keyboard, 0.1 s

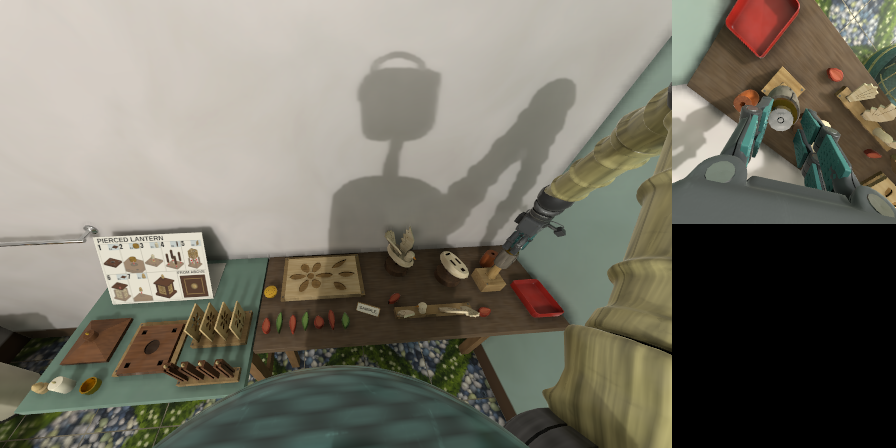R 691 652 570, 0 100 1, -86 1 -51, 40. Camera 917, 0 69 73, 100 0 0

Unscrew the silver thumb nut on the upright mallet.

> d1 f1 e12
